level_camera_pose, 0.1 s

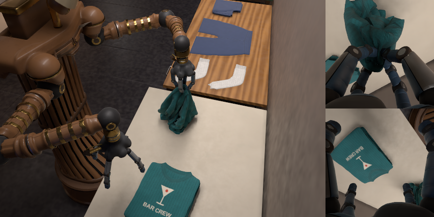R -190 1012 660, 0 100 0, 29 0 96, 195, tips 0 -110 179, 109 0 179, 0 109 179, -109 0 179. L 118 1038 1172, 8 100 -4, 27 2 96, 13, tips 0 12 178, 15 -2 178, 2 -21 178, -16 -1 178. Base. Camera 2131, 0 72 70, 100 0 0
R453753415500600500529500596195t500500500i500500500m500500500r500500500 L530759543508600496527502596013t500500500i500500500m500500500r500500500 B500500500

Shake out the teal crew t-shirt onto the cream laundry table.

L529749542514599492528504596000t500475483i464502474m498534477r536500473
